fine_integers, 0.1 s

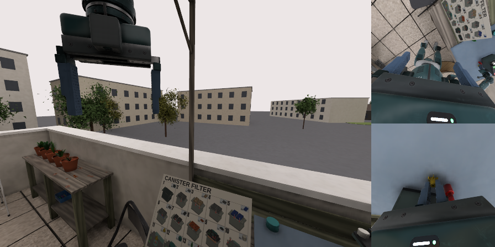R 103 -685 46, 17 -5 -98, 26 97 0, 13. L 352 20 607, 0 0 -100, 0 -100 0, 110. Base. Camera 118 -27 608, 95 -29 -14, -29 -96 0
10326,-68463,4572,3836,29431,-363,1313,35181,2025,60668,31409,0,24,11000,0,0,0

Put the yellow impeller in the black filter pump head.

10343,-68476,7357,3851,29425,-362,950,35178,2040,60673,31407,0,25,11000,-13,-12,2
